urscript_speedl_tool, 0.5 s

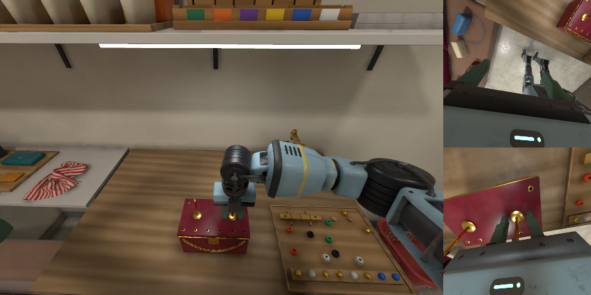R 34 490 306, -1 100 0, 100 1 -3, 38. L -326 204 98, 0 100 0, 99 0 12, 110. Base. Head -7 37. Camera 1409, 0 60 80, 100 0 0

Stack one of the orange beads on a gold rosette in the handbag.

speedl(in_tool([0.001, 0.000, -0.059, 0.00, 0.00, 0.00]), a=5) # right
rq_move(171) # right
speedl(in_tool([0.000, 0.000, 0.000, 0.00, 0.00, 0.00]), a=5) # left
rq_move(0) # left
set_base([0.000, 0.000, 0.000])
set_head([0.00, 0.00])
